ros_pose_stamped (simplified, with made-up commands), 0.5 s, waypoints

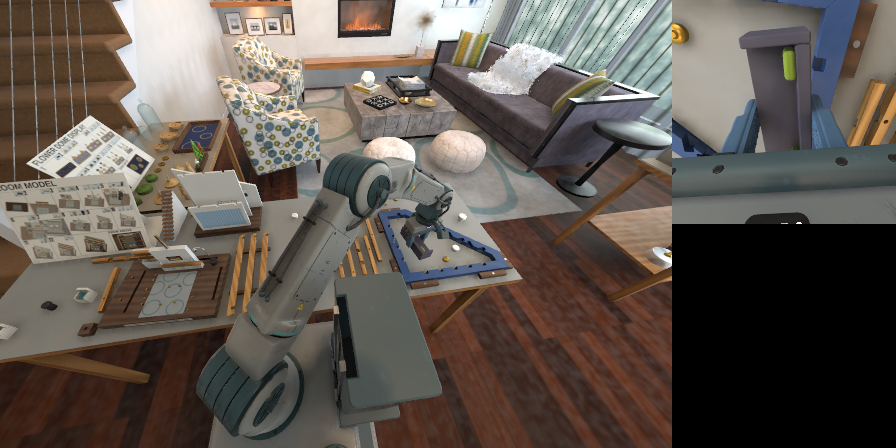R -430 -376 91, -1 -1 -100, 97 23 -1, 43. Base. Head -97 49. Camera -86 72 740, -8 -66 -75, -99 12 0
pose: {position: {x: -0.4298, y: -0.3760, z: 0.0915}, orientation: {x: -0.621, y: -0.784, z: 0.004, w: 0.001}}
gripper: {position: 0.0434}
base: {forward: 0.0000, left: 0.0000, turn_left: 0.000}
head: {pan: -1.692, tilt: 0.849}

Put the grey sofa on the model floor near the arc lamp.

pose: {position: {x: -0.2616, y: -0.3657, z: 0.1224}, orientation: {x: -0.349, y: -0.937, z: 0.000, w: 0.001}}
gripper: {position: 0.0334}
base: {forward: -0.0001, left: 0.0000, turn_left: 0.000}
head: {pan: -1.691, tilt: 0.849}
